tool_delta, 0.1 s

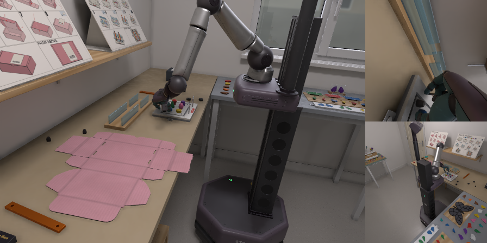R -59 478 1180, 24 79 56, -92 0 39, 25, tips 16 19 125, 15 74 126, 6 44 74, -10 40 65, -22 39 58. Base. Camera 1294, 3 42 91, 100 -7 0

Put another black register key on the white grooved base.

R490504468499508499501t500500500i500500500m500500500r500500501l501500501 B500500500
